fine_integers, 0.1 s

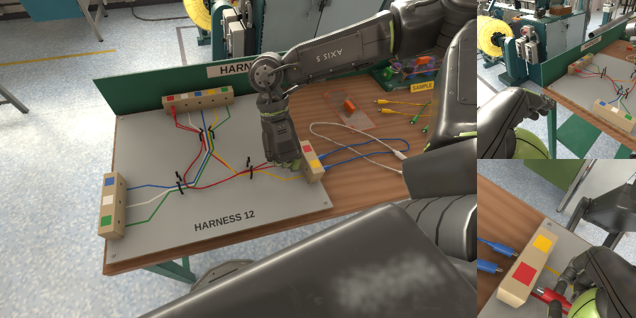R 315 -251 33, 11 -17 -98, -98 14 -13, 0, tips 18 36 106, 19 56 108, 7 45 63, -10 43 56, -22 42 51. L 394 456 258, -34 -51 -79, -77 64 -8, 96, tips 15 12 123, 21 -106 124, 4 -106 125, -13 -107 122, -28 -104 102. Base. Head -23 57. Camera 87 -26 486, 51 -21 -84, -39 -92 0
31484,-25091,3286,20193,-23454,3123,0,1822,3586,10562,1880,5638,10766,652,4526,6276,-996,4321,5608,-2192,4184,5061,39413,45649,25820,10517,-23220,4569,9600,1502,1199,12309,2111,-10565,12424,401,-10619,12530,-1255,-10691,12154,-2815,-10436,10223,0,0,0,-3981,9887

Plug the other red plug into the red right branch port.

31282,-25958,3121,19968,-23604,3118,0,2037,5695,9344,2369,3441,8966,655,4460,6270,-1007,4343,5603,-2123,4105,5126,39444,45675,25798,10516,-23208,4566,9600,1499,1195,12310,2112,-10563,12425,401,-10617,12531,-1257,-10692,12153,-2816,-10435,10223,12,5,1,-3966,9884
